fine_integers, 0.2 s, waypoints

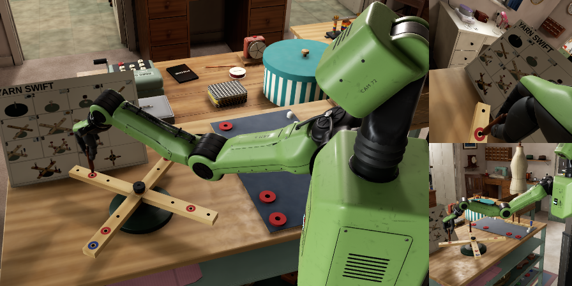R 713 -378 151, 1 1 -100, 86 -52 1, 1, tips 15 35 124, 16 58 125, 6 45 63, -10 43 56. Base. Camera 179 534 947, 15 -78 -60, -98 -20 1
71280,-37845,15095,-27343,-15466,-165,144,1530,3516,12439,1574,5841,12545,648,4481,6288,-1012,4343,5555,0,0,0

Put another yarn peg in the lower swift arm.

71416,-37658,14638,-27367,-15467,-159,0,1731,5006,11940,1782,4542,12063,643,4491,6294,-1010,4346,5548,0,0,0
